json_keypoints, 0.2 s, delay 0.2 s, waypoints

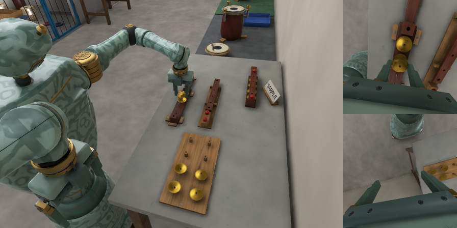R 410 -182 272, 0 0 -100, 0 100 0, 110. L 389 477 59, 0 0 -100, 100 6 0, 43. Base. Camera 706 -316 713, -32 66 -68, 92 37 -7
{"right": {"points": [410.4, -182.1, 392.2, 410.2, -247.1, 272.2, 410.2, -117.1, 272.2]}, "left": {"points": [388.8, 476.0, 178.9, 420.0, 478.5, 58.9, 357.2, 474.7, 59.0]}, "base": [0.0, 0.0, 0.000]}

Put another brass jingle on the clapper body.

{"right": {"points": [410.9, -182.5, 391.6, 410.8, -247.5, 271.6, 410.7, -117.5, 271.6]}, "left": {"points": [389.3, 475.9, 160.3, 415.6, 477.7, 40.3, 362.7, 474.2, 40.4]}, "base": [-0.5, -0.8, 0.000]}
